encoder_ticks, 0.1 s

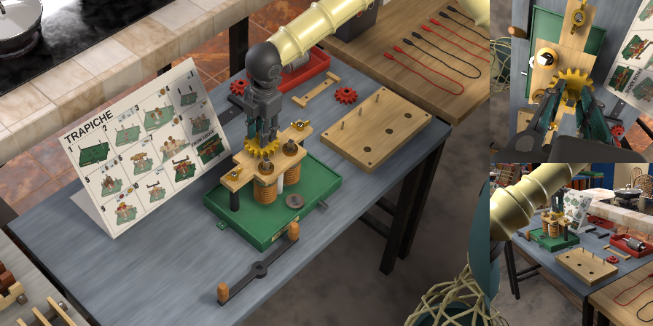R joints 120 7 64 89 -59 -71 -11, 715 174 186, 0 1 -100, 99 -15 0, 30. Torso joints 583. Base. Camera 43 1128 1407, 40 -52 -75, -80 -61 0
3408,2127,2779,3065,1382,1240,1920,30,583,0,0,2048

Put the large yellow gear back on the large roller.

3407,2126,2778,3065,1382,1241,1920,52,583,0,0,2048
